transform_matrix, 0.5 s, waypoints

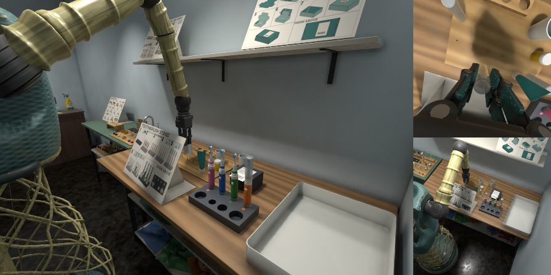R 721 -170 960, 1 1 -100, -7 -100 -1, 24. Base. Camera 7 -945 1335, 72 62 -32, 65 -76 -2
matrix: 0.998 -0.069 0.010 0.721 -0.069 -0.998 0.009 -0.170 0.010 -0.009 -1.000 0.960; gripper: 0.024
base: 0.000 0.000 0.000

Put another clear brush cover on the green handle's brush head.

matrix: 0.998 -0.070 0.008 0.674 -0.070 -0.998 0.004 -0.335 0.007 -0.005 -1.000 1.056; gripper: 0.001
